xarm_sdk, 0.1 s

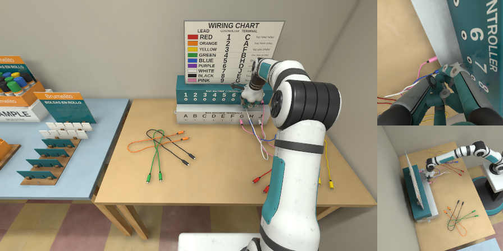R 735 -116 979, 20 -1 -98, 22 -97 6, 13, tips 0 24 107, 10 -6 146, 7 9 146, 4 -7 127, 23 9 81. Base. Head 0 45. Camera 24 186 1557, 71 0 -71, 0 -100 0
arm.set_servo_cartesian([735.4, -115.9, 978.7, 176.6, -10.8, 13.7])
arm.set_gripper_position(70)
arm.move_thumb(0.0, 23.9, 107.2)
arm.move_index(10.5, -6.0, 146.2)
arm.move_middle(6.8, 8.9, 146.5)
arm.move_ring(4.2, -7.3, 127.0)
arm.move_little(22.7, 9.5, 81.2)
base.move(0.0, 0.0, 0.0)
head.move(0.1, 45.0)

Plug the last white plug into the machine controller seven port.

arm.set_servo_cartesian([737.3, -116.7, 977.7, 176.6, -10.8, 13.7])
arm.set_gripper_position(112)
arm.move_thumb(0.0, 27.9, 99.7)
arm.move_index(8.9, -3.6, 146.0)
arm.move_middle(7.1, 6.6, 145.6)
arm.move_ring(9.9, -13.8, 115.8)
arm.move_little(20.1, 6.8, 93.4)
